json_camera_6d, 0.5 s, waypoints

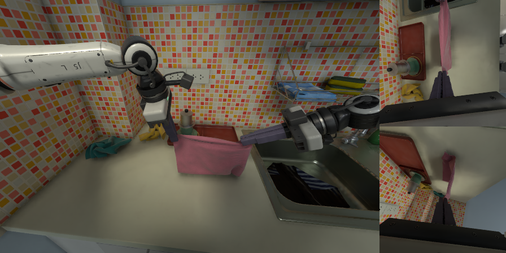R 177 44 434, -82 29 50, -22 64 -73, 2. L -52 35 454, 18 67 72, 2 73 -69, 2. Base. Head 6 31. Camera 453, 0 -85 -52
{"right": {"position": [0.177, 0.044, 0.434], "rotation": [0.537, 0.707, 0.461, -0.217, 0.643, -0.734], "gripper": 0.002}, "left": {"position": [-0.052, 0.035, 0.454], "rotation": [0.983, -0.140, -0.115, 0.024, 0.728, -0.685], "gripper": 0.002}, "base": [0.000, 0.000, 0.000], "head": [0.101, 0.550]}

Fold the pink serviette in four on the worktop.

{"right": {"position": [0.174, 0.093, 0.417], "rotation": [0.540, 0.718, 0.438, -0.217, 0.622, -0.752], "gripper": 0.003}, "left": {"position": [-0.057, 0.083, 0.437], "rotation": [0.984, -0.142, -0.106, 0.026, 0.708, -0.706], "gripper": 0.003}, "base": [0.000, 0.000, 0.000], "head": [0.101, 0.550]}
